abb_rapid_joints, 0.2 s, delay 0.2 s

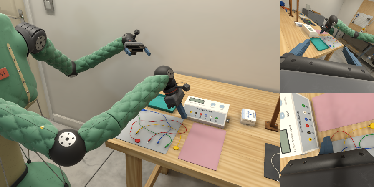R joints 73 4 -75 79 -140 92 74, 896 207 46, 51 -6 -86, -11 -99 0, 0. L joints -16 45 40 120 -60 63 -42, 566 537 178, 63 -77 -8, -76 -63 14, 110. Torso joints 561. Camera 1003 -711 693, -28 81 -51, 94 33 0
T_ROB_R: MoveAbsJ [72.7,3.8,-74.6,79.2,-140.5,92.1,74.5], vmax, fine, tool0;
T_ROB_R: g_MoveTo 0.0;
T_ROB_L: MoveAbsJ [-15.7,45.3,40.1,120.1,-60.2,62.8,-41.5], vmax, fine, tool0;
T_ROB_L: g_MoveTo 110.0;
Set_torso [560.8];

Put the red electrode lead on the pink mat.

T_ROB_R: MoveAbsJ [72.1,2.7,-72.1,76.6,-136.1,94.6,74.8], vmax, fine, tool0;
T_ROB_R: g_MoveTo 16.0;
